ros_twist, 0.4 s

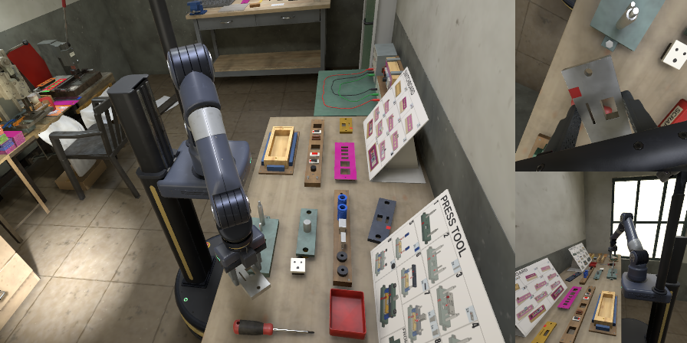R 285 -450 985, 1 -1 -100, 70 71 0, 56. Base. Camera 481 -894 1680, -22 75 -62, 98 18 -12

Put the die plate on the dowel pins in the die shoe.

twist: {linear: {x: -0.012, y: 0.139, z: 0.025}, angular: {x: 0.01, y: 0.00, z: -0.71}}
gripper: {position: 0.046}
cmd_vel: {linear: {x: 0.000, y: 0.000}, angular: {z: 0.000}}
